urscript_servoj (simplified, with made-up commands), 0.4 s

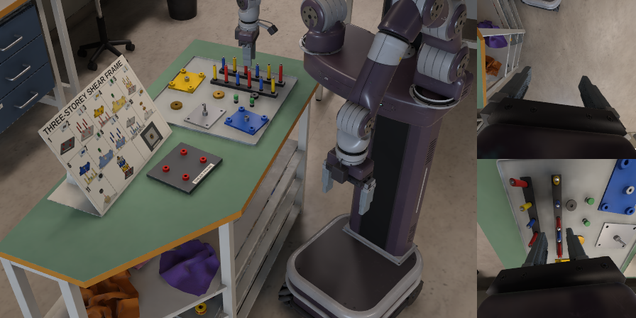R joints 95 22 48 95 -1 16 -34, 30 -514 912, 0 0 -100, 88 48 0, 38. L joints 4 26 19 96 0 39 -4, 461 213 1035, 0 0 -100, 0 100 0, 94. Torso joints 794. Base. Camera 1354 778 2031, -53 -55 -65, -70 71 -2
right: servoj([1.6625, 0.3796, 0.8380, 1.6513, -0.0092, 0.2713, -0.5856])
right: rq_move(152)
left: servoj([0.0623, 0.4484, 0.3371, 1.6821, -0.0011, 0.6751, -0.0615])
left: rq_move(0)
set_torso([0.794])
set_base([0.000, 0.000, 0.0000])

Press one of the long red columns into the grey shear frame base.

right: servoj([1.6486, 0.5217, 0.8837, 1.5624, -0.0134, 0.1704, -0.5675])
set_base([0.000, 0.000, 0.0006])
